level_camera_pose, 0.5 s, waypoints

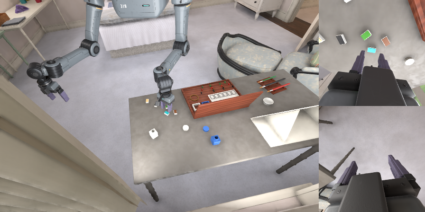R -682 622 649, 0 100 0, -97 0 23, 94. L -19 726 608, 0 100 0, 78 0 -62, 42. Base. Camera 789, -7 75 65, 100 9 0
R330655412500600500403500523094 L495682402500600500578500438042 B500500500

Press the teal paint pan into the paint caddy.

L495691402500600500578500437042
